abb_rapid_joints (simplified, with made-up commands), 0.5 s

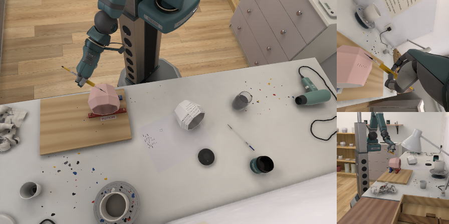R joints 88 19 125 -17 -27, 75 -548 214, -27 -32 -91, 39 -90 20, 3, tips 18 31 106, 19 55 108, 6 42 69. Torso joints 609. Base. Camera 515 -713 891, -15 37 -91, 78 61 12
MoveAbsJ [88.2,19.1,125.1,-17.3,-27.2], v10, fine, tool0;
g_MoveTo 3.1;
Set_thumb [18.1,30.5,106.2];
Set_index [18.9,55.0,107.6];
Set_middle [5.8,42.2,69.0];
Set_torso [609.5];
Set_base [0.0,0.0,0.0];

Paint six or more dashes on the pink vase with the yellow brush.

MoveAbsJ [78.1,19.7,126.4,-21.7,-32.1], v200, fine, tool0;
g_MoveTo 1.4;
Set_thumb [17.9,32.0,105.7];
Set_index [19.2,52.9,106.5];
Set_middle [5.7,42.3,69.3];
Set_base [-0.3,0.0,0.0];
